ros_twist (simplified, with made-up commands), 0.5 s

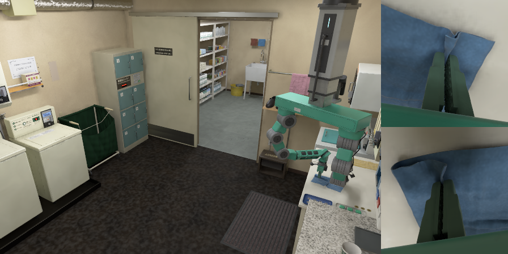R 374 -101 2, 0 0 -100, -93 -36 0, 2. L 329 51 1, 0 1 -100, 94 35 1, 4. Base. Camera -1705 -918 1359, 52 75 -40, 82 -57 0

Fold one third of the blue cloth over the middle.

right_twist: {linear: {x: -0.011, y: -0.004, z: -0.003}, angular: {x: 0.00, y: 0.00, z: 0.00}}
right_gripper: {position: 0.000}
left_twist: {linear: {x: -0.009, y: -0.004, z: -0.003}, angular: {x: -0.01, y: 0.01, z: 0.00}}
left_gripper: {position: 0.007}
cmd_vel: {linear: {x: 0.000, y: 0.000}, angular: {z: 0.000}}
